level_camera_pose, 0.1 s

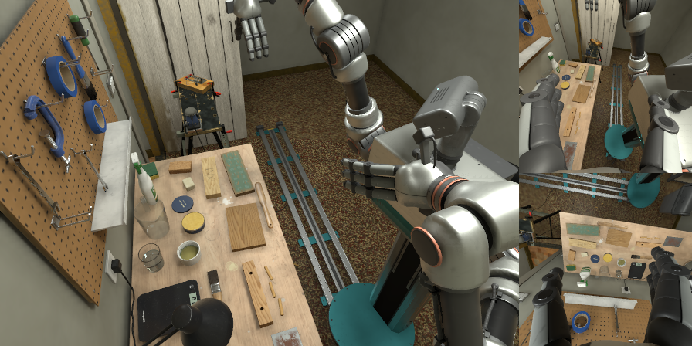R -54 430 982, 0 100 0, 45 0 -90, 126, tips 0 -75 145, 23 74 147, 0 74 147, -23 74 147. L 218 439 450, -26 43 87, 95 -3 30, 126, tips 0 76 145, 23 -74 147, 0 -74 147, -23 -74 147. Base. Camera 1318, -3 71 71, 100 4 0
R487607496500600500545500410126t500500500i500500500m500500500r500500500 L554610362474543587595497530126t500500500i500500500m500500500r500500500 B500500500

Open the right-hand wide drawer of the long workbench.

R486608496500600500545500410126 L554610363474543587595497530126 B504515480
